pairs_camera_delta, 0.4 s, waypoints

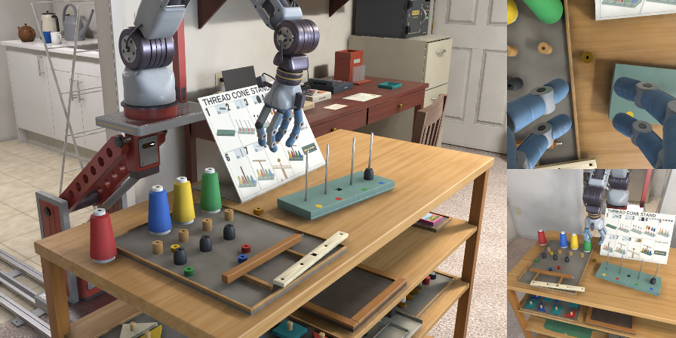R 54 -67 1342, -16 88 44, 67 -23 70, 39, tips 19 -27 147, 18 28 147, -18 28 146, -18 -28 146. Base. Camera 564, 0 -95 -32

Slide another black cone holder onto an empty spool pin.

position x=-77 y=+98 z=-84 rotation rx=+0.0 ry=+0.0 rz=-0.1 grip=+1 thumb thumb_x=+0 thumb_y=+0 thumb_z=+0 index index_x=+0 index_y=+0 index_z=+0 middle middle_x=+0 middle_y=+0 middle_z=+0 ring ring_x=+0 ring_y=+0 ring_z=+0 | base forward=+0 left=+0 turn_left=+0.0
